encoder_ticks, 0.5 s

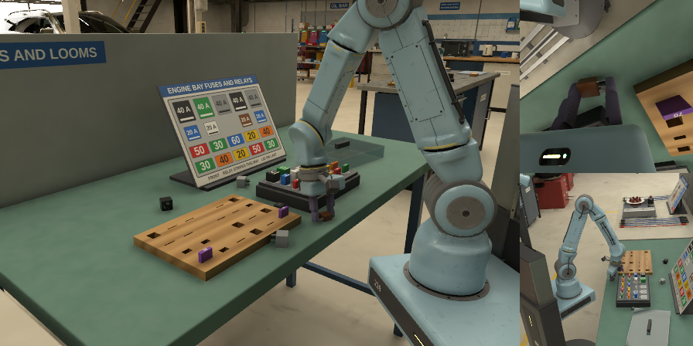R joints 22 19 -23 139 10 42 -4, 289 -177 17, -7 19 -98, 93 36 0, 36. Torso joints 480. Base. Camera 576 676 429, -16 -93 -33, -99 17 0
2298,2263,1792,3629,2161,2527,2000,36,480,0,0,2048

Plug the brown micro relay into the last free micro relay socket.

2189,2229,1807,3493,2056,2700,2114,17,480,0,0,2048
